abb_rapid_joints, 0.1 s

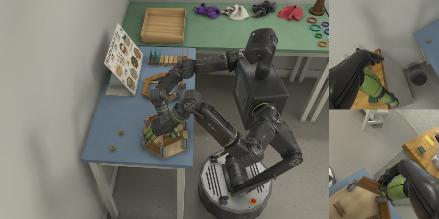R joints 87 -1 -73 61 107 -80 -43, 463 132 1017, -8 -4 -100, -26 96 -2, 2, tips 14 38 125, 24 54 126, 6 55 125, -10 43 56, -21 41 52. L joints 125 50 -81 73 87 -98 23, 523 341 1286, -1 0 -100, -100 0 1, 96, tips 15 12 123, 21 -106 124, 4 -106 125, -13 -107 122, -28 -104 102. Torso joints 403. Base. Camera 549 1027 2207, -4 -67 -75, -100 9 -3
T_ROB_R: MoveAbsJ [86.9,-0.7,-73.1,60.7,107.3,-80.2,-43.1], vmax, fine, tool0;
T_ROB_R: g_MoveTo 1.8;
T_ROB_R: Set_thumb [14.0,37.6,124.9];
T_ROB_R: Set_index [23.7,53.7,125.8];
T_ROB_R: Set_middle [6.4,55.1,125.0];
T_ROB_R: Set_ring [-10.0,43.4,56.2];
T_ROB_R: Set_little [-21.1,40.9,52.0];
T_ROB_L: MoveAbsJ [125.1,49.6,-80.6,72.9,86.5,-97.8,22.8], vmax, fine, tool0;
T_ROB_L: g_MoveTo 96.0;
T_ROB_L: Set_thumb [15.1,12.0,123.1];
T_ROB_L: Set_index [21.1,-105.7,124.2];
T_ROB_L: Set_middle [4.0,-106.2,125.3];
T_ROB_L: Set_ring [-12.5,-106.9,121.5];
T_ROB_L: Set_little [-28.1,-104.4,102.2];
Set_torso [403.4];
Set_base [0.0,0.0,0.0];

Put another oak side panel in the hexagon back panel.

T_ROB_R: MoveAbsJ [86.6,-0.9,-73.2,60.2,107.1,-80.1,-43.6], vmax, fine, tool0;
T_ROB_R: g_MoveTo 0.1;
T_ROB_R: Set_thumb [14.6,46.8,122.5];
T_ROB_R: Set_index [23.1,48.9,124.0];
T_ROB_R: Set_middle [6.0,50.3,122.5];
T_ROB_R: Set_ring [-10.1,43.1,55.7];
T_ROB_R: Set_little [-20.6,40.8,52.4];
